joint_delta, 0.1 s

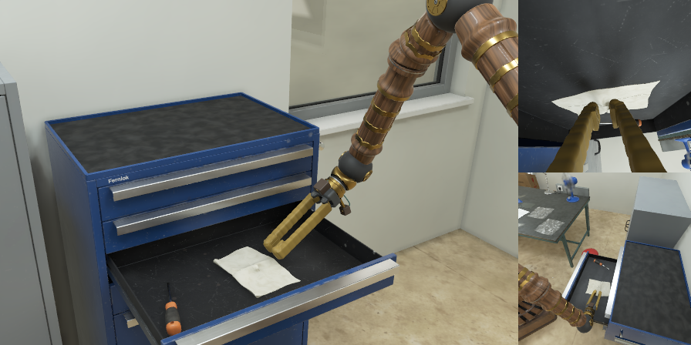R joints 50 48 105 68 62 30, 741 -460 713, 58 59 -56, -72 69 0, 19. Camera 508 754 1472, 21 -89 -40, -97 -23 1

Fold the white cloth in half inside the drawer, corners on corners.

R487470505473467539503
